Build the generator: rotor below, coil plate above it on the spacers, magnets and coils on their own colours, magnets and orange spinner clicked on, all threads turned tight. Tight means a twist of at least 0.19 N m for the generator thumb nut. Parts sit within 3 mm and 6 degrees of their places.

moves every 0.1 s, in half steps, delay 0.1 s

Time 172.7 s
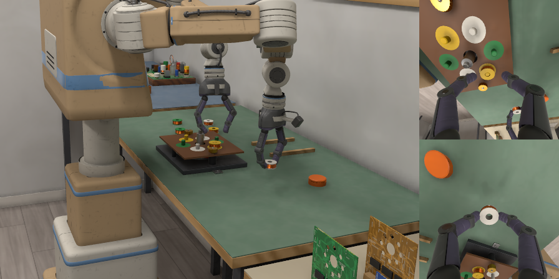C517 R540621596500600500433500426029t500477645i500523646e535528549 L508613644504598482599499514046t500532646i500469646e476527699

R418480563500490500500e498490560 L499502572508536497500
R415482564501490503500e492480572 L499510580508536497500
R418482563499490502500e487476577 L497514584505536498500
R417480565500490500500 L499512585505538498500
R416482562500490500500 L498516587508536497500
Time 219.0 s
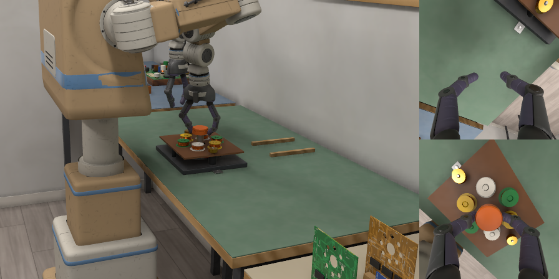C517 R498617644504599514596500471039t500472644i500527645e519521594 L477610704500600499447500415041t500529646i500472646e445514737

R497488496
R497480496
hold
R499492497
R499496497
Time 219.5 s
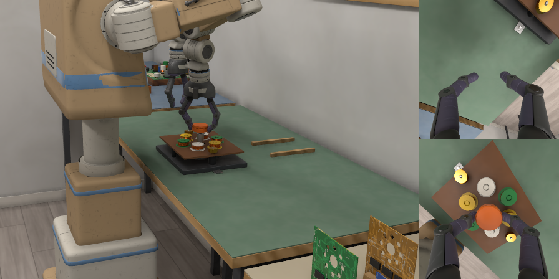C517 R498614643504599513596500471039t500472645i500527645e519519594 L477610704500600499447500415041t500529646i500472646e445513737

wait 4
R500498496
hold
R499498497
hold
hold
R499490497
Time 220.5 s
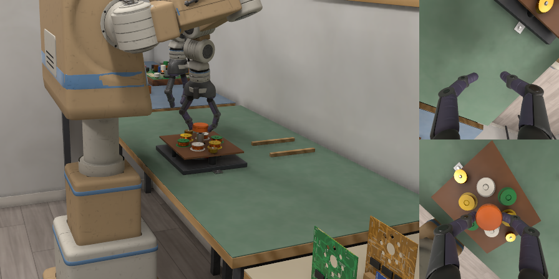C517 R498614643504599513596500471039t500472645i500527645e519519594 L477610704500600499447500415041t500529646i500472646e445513737

R498480499
R498476499
R496482498
R499496497
R499510497
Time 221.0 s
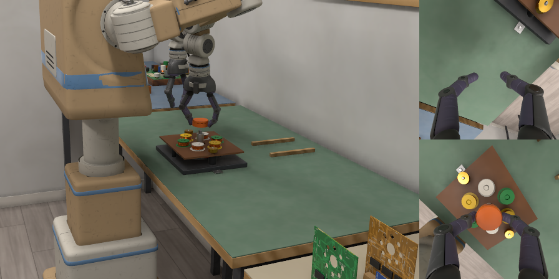C517 R498611644504599513596500471039t500472645i500527645e519517593 L477610704500600499447500415041t500529646i500472646e445513737

R499514497
R499512497
R497510496
R497512496
R499512497
